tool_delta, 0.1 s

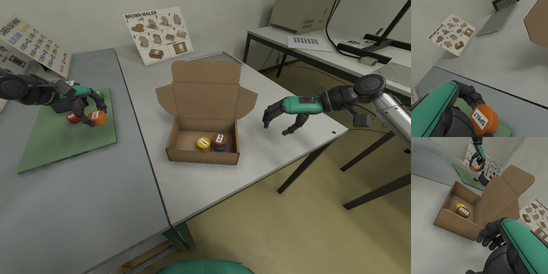R 234 357 353, -24 97 7, -91 -25 32, 50, tips 15 14 124, 21 79 125, 4 80 125, -13 80 122, -27 82 109. L -357 327 380, 1 100 8, -10 8 -99, 45, tips 15 -14 124, 24 -74 125, 6 -74 126, -10 -43 56, -22 -42 51. Base. Head 0 34. Camera 1188, 0 75 66, 100 0 0

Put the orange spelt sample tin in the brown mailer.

R500500500500500500499t500501500i500500500m500500500r500501499l500500500 L555508500500501509485t501484498i499505499m500507498r500500500l500500500 B500500500
